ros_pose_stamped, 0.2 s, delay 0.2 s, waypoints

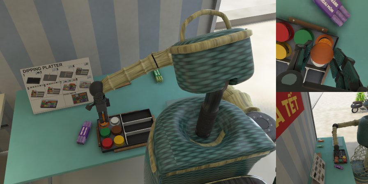R 586 302 906, 0 1 -100, 100 3 0, 54. Base. Camera -292 244 2039, 66 -12 -74, -21 -98 -3
pose: {position: {x: 0.5855, y: 0.3023, z: 0.9064}, orientation: {x: -0.697, y: -0.717, z: -0.001, w: 0.003}}
gripper: {position: 0.0544}
base: {forward: 0.0000, left: 0.0000, turn_left: 0.000}

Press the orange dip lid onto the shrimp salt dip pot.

pose: {position: {x: 0.5926, y: 0.2983, z: 0.8987}, orientation: {x: -0.698, y: -0.716, z: 0.002, w: 0.000}}
gripper: {position: 0.0446}
base: {forward: 0.0002, left: 0.0000, turn_left: -0.001}
